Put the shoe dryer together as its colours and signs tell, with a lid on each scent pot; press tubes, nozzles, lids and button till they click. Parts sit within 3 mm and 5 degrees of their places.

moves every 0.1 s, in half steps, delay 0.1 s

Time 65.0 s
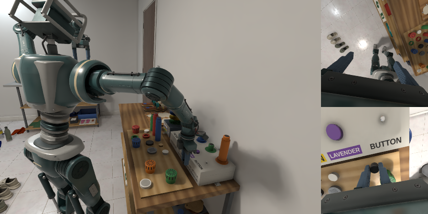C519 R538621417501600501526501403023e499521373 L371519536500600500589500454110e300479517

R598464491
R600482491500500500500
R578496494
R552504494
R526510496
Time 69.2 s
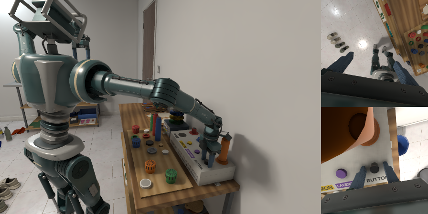C519 R562621415501600502526501403051e505529382 L371519536500600500589500454110e300479517

R439476483500500502500
R414490477
R401504474
R397510473
R395514473
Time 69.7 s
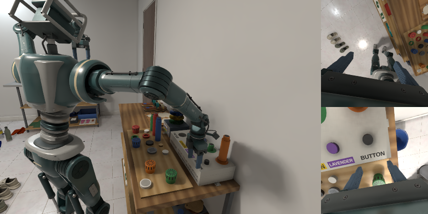C519 R543618410501600502526502403067e497519371 L371519536500600500589500454110e300479517

R395516473e463466469
R397520475
R399520477500500500500
R399524475
R399526475
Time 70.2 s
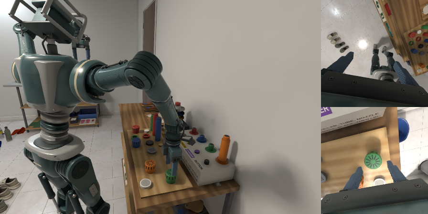C519 R515623403501600502526501403067e489510364 L371519536500600500589500454110e300479517

R401530474e489494492
R407534476e490512487
R424534481 L500500500
R448528490
R473518494
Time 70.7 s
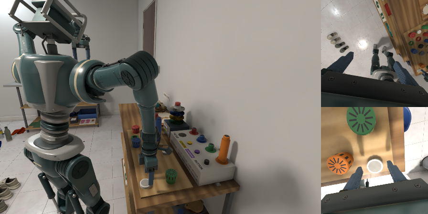C519 R492631397501600502526501403067e486510362 L371519536500600500589500454110e300479517

hold
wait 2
R500500500
hold
R500504500
R500516500
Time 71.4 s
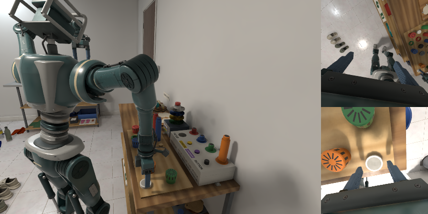C519 R490633397500600502526501403067e486511361 L371519536500600500589500454110e300479517

R502526502
R502526502
R500520500
hold
R500502500
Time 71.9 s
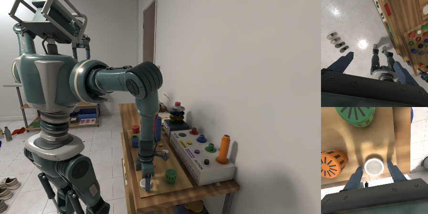C519 R490638397500600502526501403067e489516363 L371519536500600500589500454110e300479517

hold
R500500500500500500472
R500500500
hold
hold
hold
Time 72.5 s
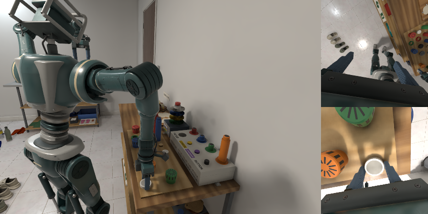C519 R490638397500600502526502403051e489516363 L371519536500600500589500454110e300479517

hold
R500490500
R500466502
R505442509
R516428528
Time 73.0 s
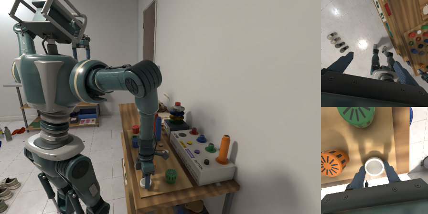C519 R490635397500600502526502403050e487514362 L371519536500600500589500454110e300479517

R530432550e488466504
R544454574e512502512
R554476589e533530519
R557488595e544546526
R559488596500500500500
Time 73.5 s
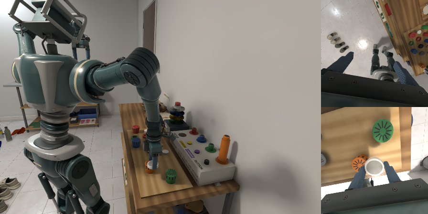C519 R499621411500600501526501403050e488509364 L371519536500600500589500454110e300479517

R557490595
R557490595
R557490595
R554488593
R554490593
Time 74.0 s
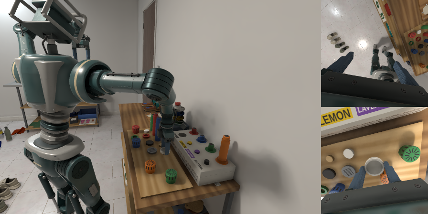C519 R514618436500600501526501403050e500522375 L371519536500600500589500454110e300479517

R556492593
R557492597
R557494595
R554498593
R554500591e519540586
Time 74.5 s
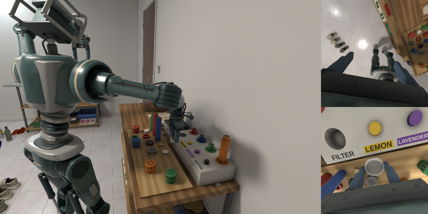C519 R528616461499600501526501403050e510536393 L371519536500600500589500454110e300479517

R554500591e514534591
R549500582e509526590
R536504561
R524508537
R512512514
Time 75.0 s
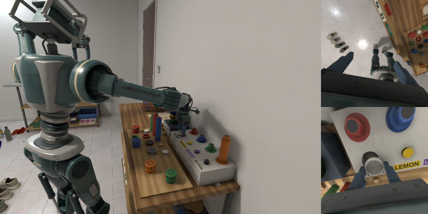C519 R541617483499600501526501403050e513544415 L371519536500600500589500454110e300479517

R505512503
hold
hold
hold
hold
R498504500
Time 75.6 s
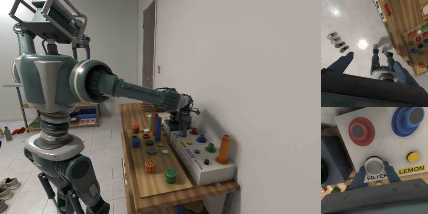C519 R543619485500600502526502403050e513546417 L371519536500600500589500454110e300479517

R498508500
R498512500
R500512498
R500512498
R500508500
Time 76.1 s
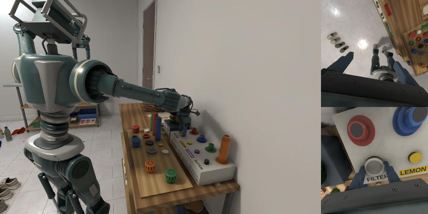C519 R542621485500600502526502403050e512546418 L371519536500600500589500454110e300479517

R500504500
hold
hold
R500500500500500500516
hold
hold
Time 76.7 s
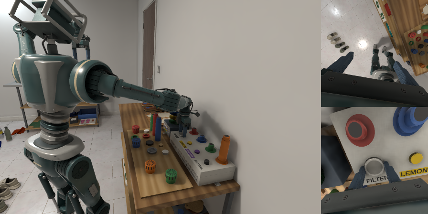C519 R542622484500600502526502403053e512547418 L371519536500600500589500454110e300479517

hold
R498490500
R496468501
R486444504
R467428511502500498500
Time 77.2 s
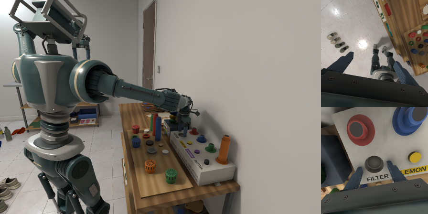C519 R542619485500600502526501403066e513546417 L371519536500600500589500454110e300479517

R446424516502500498488
R430432521500500498500
R421442524499500496500
R415446525
R413452525502500498500e502488514
